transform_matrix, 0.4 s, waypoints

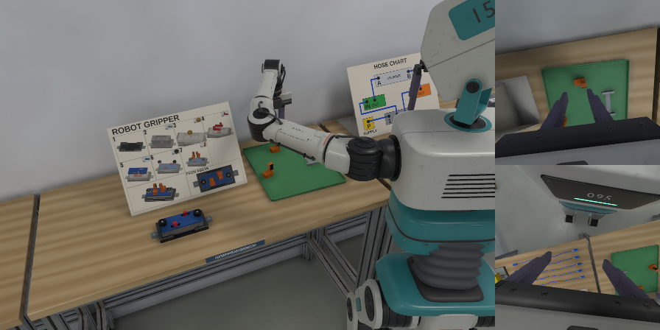R 291 -22 320, 0 0 -100, 0 100 0, 128. L 530 452 104, -1 -1 -100, 37 -93 0, 48. Base. Camera -736 478 868, 81 5 -59, 3 -100 -5
right matrix: -1.000 0.000 0.001 0.291 0.000 1.000 0.000 -0.022 -0.001 0.000 -1.000 0.320; gripper: 0.128
left matrix: 0.929 0.371 -0.009 0.530 0.370 -0.929 -0.006 0.452 -0.010 0.002 -1.000 0.104; gripper: 0.048
base: 0.000 0.000 0.000

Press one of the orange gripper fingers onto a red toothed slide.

right matrix: -1.000 0.000 0.000 0.290 0.000 1.000 0.000 -0.022 0.000 0.000 -1.000 0.320
left matrix: 0.901 0.434 0.002 0.547 0.434 -0.901 0.001 0.447 0.002 0.000 -1.000 0.085
